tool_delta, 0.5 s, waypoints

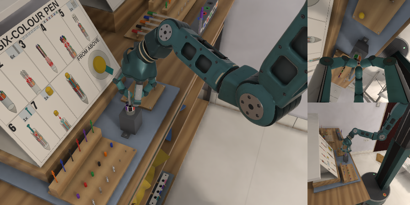R -55 637 613, -17 98 -12, 90 11 -42, 10, tips 0 -14 135, 11 6 135, -11 6 136. Base. Camera 760, 0 73 69, 100 0 0

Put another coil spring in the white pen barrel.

R503502490500500499502t500499501i501501501m498500500 B500500500
